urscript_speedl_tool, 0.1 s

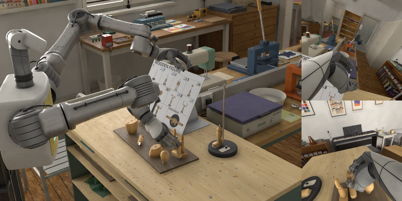R 67 843 1452, 67 73 8, 13 -1 -99, 16, tips 16 34 134, 26 65 135, 7 67 135, -11 45 62. L 132 599 1727, 67 57 -48, -58 0 -81, 34, tips 14 -25 134, 26 -76 135, 7 -76 135, -11 -43 71. Base. Camera 939, -2 40 91, 100 5 0

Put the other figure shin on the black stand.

speedl(in_tool([0.121, -0.002, -0.112, 0.24, -0.01, -0.27]), a=5) # right
rq_move(252) # right
set_thumb([0.000, 0.000, 0.000]) # right
set_index([0.000, 0.000, 0.000]) # right
set_middle([0.000, 0.000, 0.000]) # right
set_ring([0.000, 0.000, 0.000]) # right
speedl(in_tool([0.000, 0.000, 0.000, 0.00, 0.00, 0.00]), a=5) # left
rq_move(171) # left
set_thumb([0.000, 0.000, 0.000]) # left
set_index([0.000, 0.000, 0.000]) # left
set_middle([0.000, 0.000, 0.000]) # left
set_ring([0.000, 0.000, 0.000]) # left
set_base([0.000, 0.000, 0.00])
